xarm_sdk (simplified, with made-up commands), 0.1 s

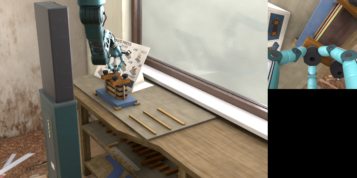R 406 394 195, 0 1 -100, -100 -6 0, 28, tips 0 -21 151, 19 11 151, -21 12 152. Base. Camera -607 -1534 926, 48 80 -37, 86 -51 0
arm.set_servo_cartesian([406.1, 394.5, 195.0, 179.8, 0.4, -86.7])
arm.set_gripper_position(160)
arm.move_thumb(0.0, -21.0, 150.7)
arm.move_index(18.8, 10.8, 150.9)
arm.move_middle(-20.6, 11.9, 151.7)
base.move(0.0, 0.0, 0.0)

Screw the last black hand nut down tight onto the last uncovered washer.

arm.set_servo_cartesian([405.4, 395.1, 196.0, 179.8, 0.4, -105.5])
arm.set_gripper_position(76)
arm.move_thumb(0.0, 4.9, 135.6)
arm.move_index(-14.1, -8.1, 126.0)
arm.move_middle(15.5, -9.2, 123.8)
